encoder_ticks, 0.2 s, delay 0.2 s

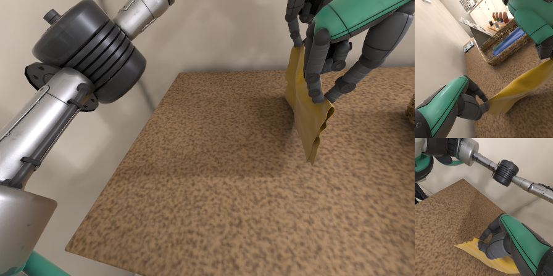R joints 125 41 -79 101 126 -77 -34, 479 -29 944, -1 -1 -100, -14 99 -1, 0, tips 16 39 123, 17 53 124, 7 45 63, -10 43 56, -22 42 51. L joints 120 13 -71 48 108 -84 -43, 672 4 945, 0 -1 -100, -16 99 -1, 0, tips 16 -42 123, 16 -56 124, 7 -45 63, -10 -43 56, -22 -42 51. Torso joints 82. Base. Head 22 28. Camera 242 34 1096, 59 33 -74, 35 -93 -14
3473,2517,1150,3197,3477,1167,1660,0,16,39,123,17,53,124,7,45,63,-10,43,56,-22,42,51,3414,2199,1239,2591,3281,1095,1560,0,16,-42,123,16,-56,124,7,-45,63,-10,-43,56,-22,-42,51,82,0,0,2048,2299,2366

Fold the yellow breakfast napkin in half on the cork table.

3481,2459,1120,3201,3449,1213,1697,0,16,45,121,17,48,123,7,45,63,-10,43,56,-21,41,51,3375,2294,1255,2700,3282,1102,1567,0,16,-46,122,17,-52,123,7,-44,63,-10,-43,56,-22,-42,51,80,0,0,2048,2299,2366
